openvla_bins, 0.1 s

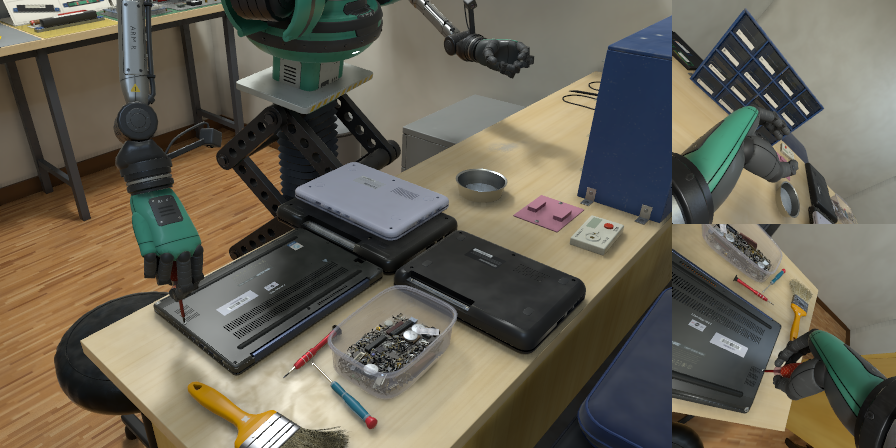R -219 83 834, -18 81 56, 60 54 -59, 10, tips 15 32 124, 24 58 125, 6 56 125, -10 43 56, -22 42 51. L 374 -357 1317, -19 52 -83, -98 -5 20, 42, tips 15 -18 124, 23 -75 126, 6 -75 125, -10 -40 66, -21 -39 60. Base. Camera 584, -2 -86 -51

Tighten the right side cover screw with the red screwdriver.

128 127 127 128 128 128 2 128 128 128 128 128 128 128 128 128 128 128 128 128 128 128 128 128 128 128 128 128 112 128 128 128 128 128 128 128 128 128 128 128 128 128 128 128 128 128 128
